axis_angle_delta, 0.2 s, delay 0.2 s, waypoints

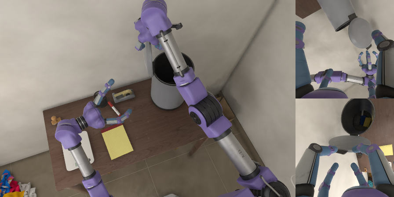R 819 -197 643, 38 -17 -91, -28 92 -29, 70, tips 0 -45 179, 45 0 179, 0 44 178, -45 0 179. L 673 40 476, 12 -99 -8, 96 13 -25, 171, tips 0 115 177, 140 0 161, 0 -75 179, -140 0 161. Camera 197 173 1434, 40 -24 -89, -48 -88 2

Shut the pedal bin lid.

right position: 0.0 0.0 -2.1; thumb: 0.0 0.0 0.0; index: 0.0 0.0 0.0; middle: 0.0 -0.1 -0.1; ring: 0.0 0.0 0.0
left position: 0.0 0.0 0.0; rotation: -0.40 0.03 -0.92 0.2; gripper: 17.1; thumb: 0.0 -0.1 0.0; index: -0.1 0.0 0.0; middle: 0.0 0.0 0.0; ring: 0.0 0.0 0.0
